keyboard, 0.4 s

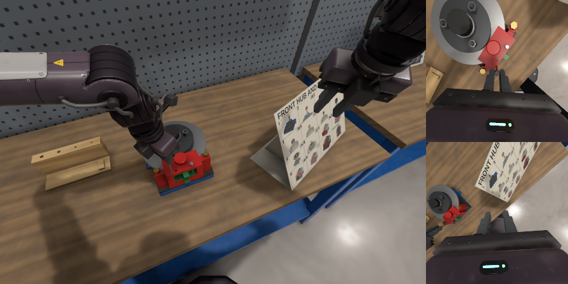R 233 268 309, 0 96 29, 96 8 -25, 28. L -128 449 314, 10 99 14, 80 0 -60, 11. Base. Head 0 50. Camera 654, 0 77 64, 100 0 0

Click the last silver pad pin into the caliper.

R> a1 L> d1 f4 s1 x11
